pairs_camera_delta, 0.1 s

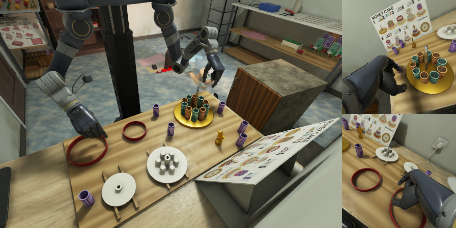R -276 70 660, 21 59 78, 65 51 -56, 26, tips 15 18 124, 15 76 125, 6 43 74, -10 41 66, -22 39 60. L 196 -161 850, -23 82 52, -60 -55 59, 29, tips 15 -17 124, 15 -77 125, 6 -44 74, -9 -40 66, -21 -39 59. Base. Camera 607, 5 -72 -69

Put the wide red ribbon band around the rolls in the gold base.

R: position x=-45 y=+23 z=-18 rotation rx=+0.7 ry=+1.2 rz=+1.0 grip=+1 thumb thumb_x=+0 thumb_y=-1 thumb_z=+0 index index_x=+0 index_y=+1 index_z=+0 middle middle_x=+0 middle_y=+0 middle_z=+0 ring ring_x=+0 ring_y=+0 ring_z=+0 little little_x=+0 little_y=+0 little_z=+0 | L: position x=+0 y=+0 z=+0 grip=-1 thumb thumb_x=-1 thumb_y=+0 thumb_z=+0 index index_x=+0 index_y=+1 index_z=+0 middle middle_x=+0 middle_y=+0 middle_z=+0 ring ring_x=+0 ring_y=+0 ring_z=-1 little little_x=+0 little_y=+0 little_z=+0 | base forward=+0 left=+0 turn_left=+0.0
